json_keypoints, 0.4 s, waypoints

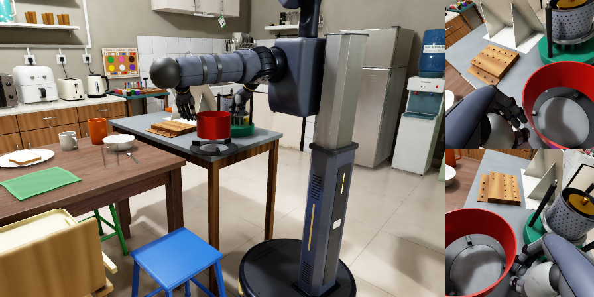R 360 101 957, -6 32 -94, 96 -24 -14, 7, tips 15 36 124, 23 56 124, 6 58 125, -10 41 66, -21 39 60. L 416 283 959, -23 -23 -95, -93 33 14, 6, tips 15 -36 124, 21 -57 125, 4 -57 125, -12 -59 122, -27 -60 109. Base. Camera -717 941 1248, 77 -55 -32, -58 -81 0
{"right": {"points": [366.8, 62.7, 1070.4, 347.1, 104.6, 958.9, 372.6, 98.2, 955.2], "thumb": [14.8, 35.6, 124.1], "index": [23.4, 56.3, 124.4], "middle": [6.3, 57.9, 125.3], "ring": [-9.8, 40.5, 66.0], "little": [-21.3, 38.6, 59.8]}, "left": {"points": [443.3, 311.1, 1072.6, 404.1, 287.6, 960.9, 428.4, 279.0, 957.2], "thumb": [14.8, -35.9, 124.2], "index": [20.7, -56.6, 125.1], "middle": [4.0, -57.5, 125.2], "ring": [-12.2, -58.5, 121.7], "little": [-27.4, -60.3, 109.1]}, "base": [0.0, 0.0, 0.000]}

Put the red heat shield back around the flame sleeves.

{"right": {"points": [385.0, 35.2, 1133.3, 364.1, 79.2, 1022.6, 392.9, 72.1, 1018.4], "thumb": [15.5, 35.5, 124.7], "index": [26.3, 64.1, 127.4], "middle": [6.3, 58.1, 125.3], "ring": [-9.9, 40.2, 66.7], "little": [-21.2, 38.6, 59.9]}, "left": {"points": [463.7, 276.2, 1134.2, 423.7, 252.0, 1022.9, 448.6, 243.0, 1019.1], "thumb": [15.0, -35.4, 124.9], "index": [22.7, -60.6, 126.1], "middle": [4.1, -58.4, 125.4], "ring": [-12.2, -59.4, 121.6], "little": [-27.3, -60.2, 109.1]}, "base": [0.1, 0.0, 0.000]}
